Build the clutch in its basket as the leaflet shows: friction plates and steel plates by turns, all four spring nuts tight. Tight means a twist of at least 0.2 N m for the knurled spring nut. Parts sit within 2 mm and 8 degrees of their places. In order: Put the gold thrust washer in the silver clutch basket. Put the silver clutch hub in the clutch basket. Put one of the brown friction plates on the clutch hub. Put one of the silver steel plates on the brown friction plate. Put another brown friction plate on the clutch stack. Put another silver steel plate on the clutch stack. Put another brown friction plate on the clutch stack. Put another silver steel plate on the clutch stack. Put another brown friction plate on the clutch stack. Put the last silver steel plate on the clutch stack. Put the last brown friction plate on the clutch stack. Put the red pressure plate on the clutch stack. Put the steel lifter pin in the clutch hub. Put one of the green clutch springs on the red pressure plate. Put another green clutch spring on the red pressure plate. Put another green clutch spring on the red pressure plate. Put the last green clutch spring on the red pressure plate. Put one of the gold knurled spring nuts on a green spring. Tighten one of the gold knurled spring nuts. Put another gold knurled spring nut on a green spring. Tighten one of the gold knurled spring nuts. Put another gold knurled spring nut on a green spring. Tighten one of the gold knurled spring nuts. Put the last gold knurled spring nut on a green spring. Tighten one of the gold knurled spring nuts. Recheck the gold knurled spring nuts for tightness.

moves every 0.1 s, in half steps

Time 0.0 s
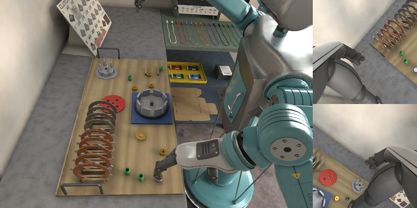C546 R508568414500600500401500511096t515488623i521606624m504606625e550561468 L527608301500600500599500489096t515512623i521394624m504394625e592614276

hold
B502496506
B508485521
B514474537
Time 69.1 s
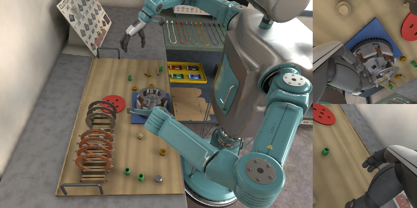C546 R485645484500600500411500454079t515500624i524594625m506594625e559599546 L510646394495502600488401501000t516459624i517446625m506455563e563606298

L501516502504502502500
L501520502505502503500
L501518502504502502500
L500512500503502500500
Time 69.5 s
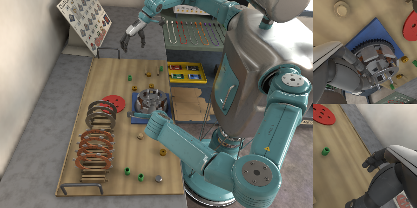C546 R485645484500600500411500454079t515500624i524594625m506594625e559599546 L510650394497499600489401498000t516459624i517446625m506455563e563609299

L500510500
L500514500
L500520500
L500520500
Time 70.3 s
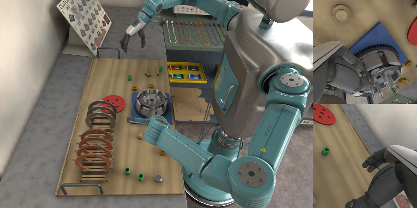C546 R485645484500600500411500454079t515500624i524594625m506594625e559599546 L510655394497498600489401498000t516459624i516446625m506455563e563612299

hold
hold
Lt501495499i500504499
Lt500500499i500501500
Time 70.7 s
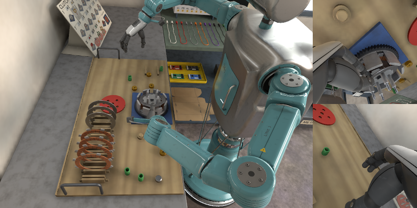C546 R485645484500600500411500454079t515500624i524594625m506594625e559599546 L510655394497498600489401498000t516459624i516446625m506455563e563612299

Lt500501500i500499500
Lt500501500i500498500
Lt501501500i500497500
Lt500502500i499497500
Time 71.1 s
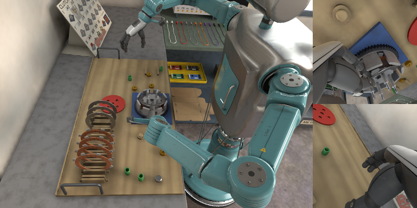C546 R485645484500600500411500454079t515500624i524594625m506594625e559599546 L510655394497498600489401498000t516461624i516444625m506455563e563612299

Lt500503500i499496500
Li499496500
Li499496500
Li499496500
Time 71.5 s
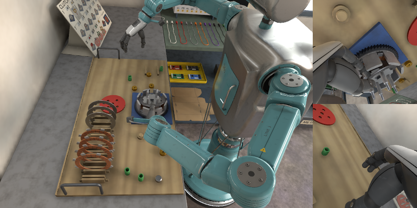C546 R485645484500600500411500454079t515500624i524594625m506594625e559599546 L510655394497498600489401498001t515464625i516442625m506455563e563612299

L503498482t500502500i499495500m500500502
L504492448i499494501m500501506
L505492439t500502500m500501504e534488478
L502496465m500501507e518488488
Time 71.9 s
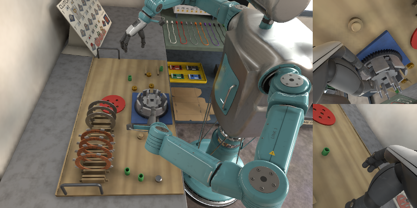C546 R485645484500600500411500454079t515500624i524594625m506594625e559599546 L511654385497498600489401498005t515466625i515436626m506456567e567611296

L498498491t500501500i500502500m500499504
Li501504500m500499504
L500500500m500500502
L500492497i500502500m500500502
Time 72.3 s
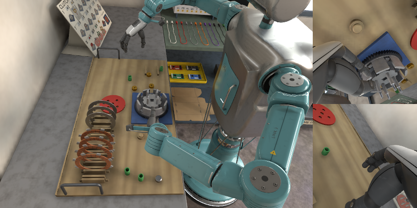C546 R485645484500600500411500454079t515500624i524594625m506594625e559599546 L511654385497498600489401498004t515466624i516439626m507456572e568610296

L501478494
L498460488498500501500m500500502
L496442483494500502500
L490436475485498504500m500501501
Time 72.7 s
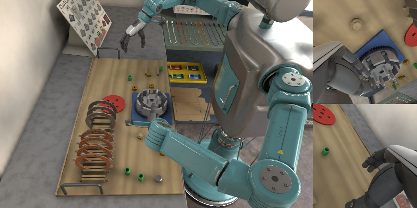C546 R485645484500600500411500454079t515500624i524594625m506594625e559599546 L510644382497501600490401501004t515467625i515439626m507456574e569607295

L482444468478496505500
L477456465471496505500
L473466463467496506500
L473476463465496508500
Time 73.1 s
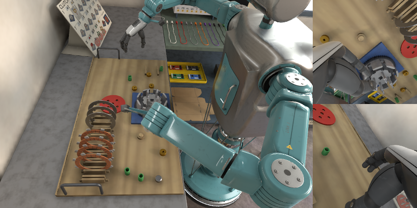C546 R485645484500600500411500454079t515500624i524594625m506594625e559599546 L505636374493523597494403523004t515467625i515439626m507456574e569599294

L473484463465494508500
L472490466463494509500
L472494466462494507500e483468511
L471494464464494506500
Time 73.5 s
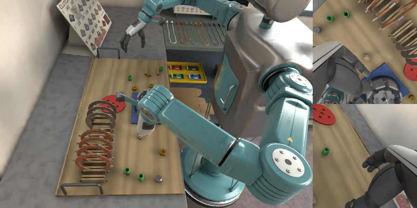C546 R485645484500600500411500454079t515500624i524594625m506594625e559599546 L499635365487548587498412548004t515467625i515439626m507456574e566593296

L471494464465494508500
L472496466463494509500
L472496466463494509500
L472496466464494506500
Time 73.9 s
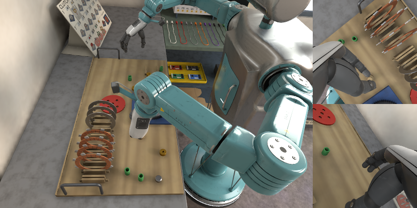C546 R485645484500600500411500454079t515500624i524594625m506594625e559599546 L492635357480568571500428569004t515467625i515439626m507456574e562589299

L472498466464496506500
L471498467463496509500
L472498466463494509500
L474496467463494509500
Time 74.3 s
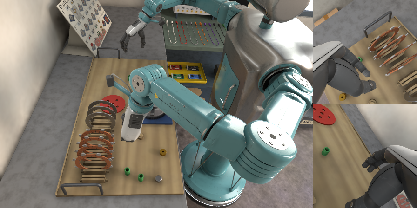C546 R485645484500600500411500454079t515500624i524594625m506594625e559599546 L487635350475581552500446584004t515467625i515439626m507456574e558585303

L472498469465494508500
L471498467465494508500e476484524
L472498466463494509500e477482526
L472500466462494507500
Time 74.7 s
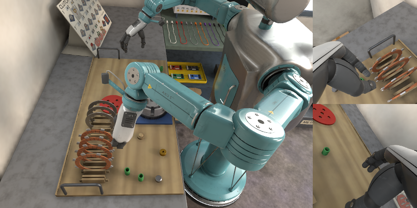C546 R485645484500600500411500454079t515500624i524594625m506594625e559599546 L480635340468591525499473596004t515467625i515439626m507456574e553582308

L472500469463494509500
L473506470467494506500
L473512473471496505500
L477516480478496505500
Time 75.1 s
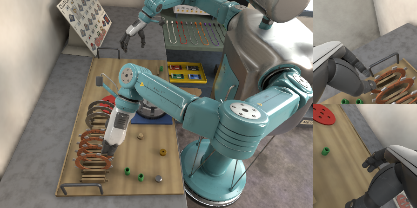C546 R485645485500600500411500454079t515500624i524594625m506594625e559599546 L475636334464593504496494600004t515467625i515439626m507456574e548582313

L483520488488498504500
L489516496494500502500
L496508498
hold
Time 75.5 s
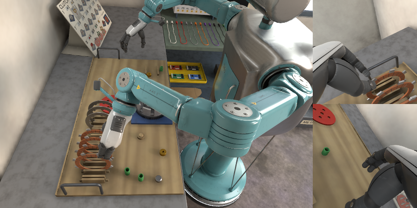C546 R485645484500600500411500454079t515500624i524594625m506594625e559599546 L472639332462592498495500600004t515467625i515439626m507456574e546583315

hold
L497506500
L494512499
L492520499500498500500
L490526498
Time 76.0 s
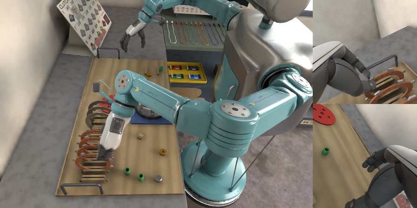C546 R485645484500600500411500454079t515500624i524594625m506594625e559599546 L471640332462592498495500600004t515467625i515439626m507456574e545585316

L492522499
L494514499
L497506500
hold
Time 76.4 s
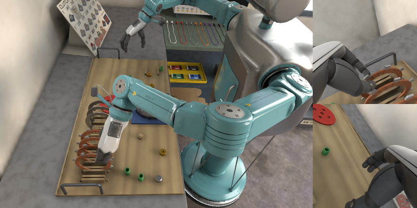C546 R485645484500600500411500454079t515500624i524594625m506594625e559599546 L470645332462592498495500600004t515467625i515439626m507456574e544586317

hold
Lt500495500i501506500
hold
Lt500495500i501506500
Lt500495500i501506500
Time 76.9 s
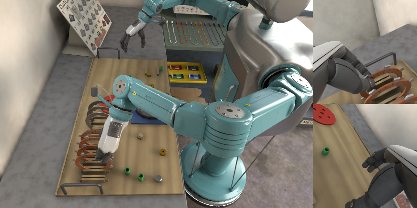C546 R485645484500600500411500454079t515500624i524594625m506594625e559599546 L470645332462592498495500600000t515462625i516445626m507456574e544586317

Lt500495500
Lt500498499i500503499
Lt500494497i500507497m500500498
L500502500t501491496i502510496m500500497
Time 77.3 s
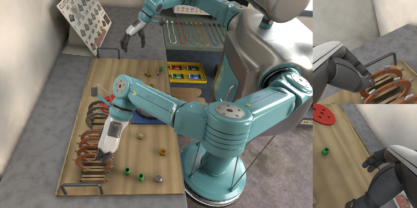C546 R485645484500600500411500454079t515500624i524594625m506594625e559599546 L470645332462592498495500600000t515461625i516447626m507456574e544586317

Lt501490496i502510496m500500497e501492502
Lm500500497
Lm500500497
Lm500500497
